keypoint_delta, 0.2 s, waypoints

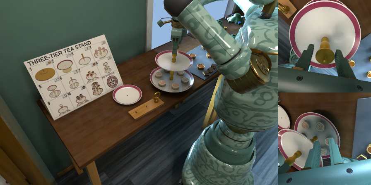R 226 553 1051, -27 91 -32, 59 42 69, 19. L 182 514 902, 1 100 -1, 26 0 96, 46. Base. Camera 752, 0 67 74, 100 0 0

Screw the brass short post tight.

L501500500491500470507500530 B500500500
